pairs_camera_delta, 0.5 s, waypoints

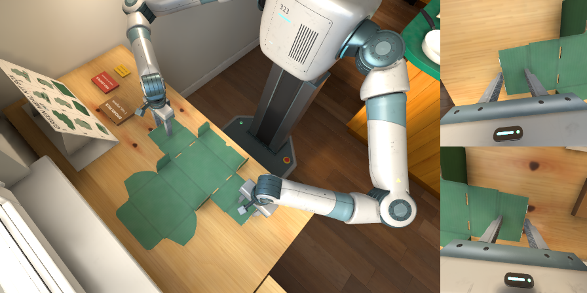R -240 -79 1114, -4 50 86, -72 -61 32, 60. L 106 228 988, -13 41 90, -72 -67 20, 60. Base. Camera 983, 9 -46 -88

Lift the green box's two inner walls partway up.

R: position x=+16 y=-4 z=-34 rotation rx=-0.2 ry=+0.0 rz=-0.1 grip=-1 | L: position x=-9 y=-26 z=-26 rotation rx=+0.0 ry=-0.2 rz=+0.2 grip=-1 | base forward=+0 left=+0 turn_left=+0.0
